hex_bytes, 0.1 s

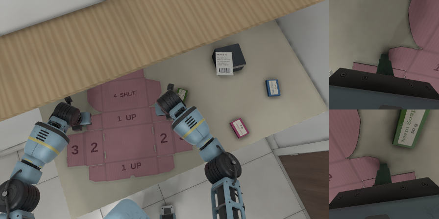R 28 1056 246, 3 100 2, 99 -3 13, 0. L -360 1057 194, -2 100 -1, 99 2 14, 0. Base. Camera 1069, 1 97 24, 100 -1 0

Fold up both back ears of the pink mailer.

7D88047FF8048067EFFF47B88068008008017E2FF2800800800
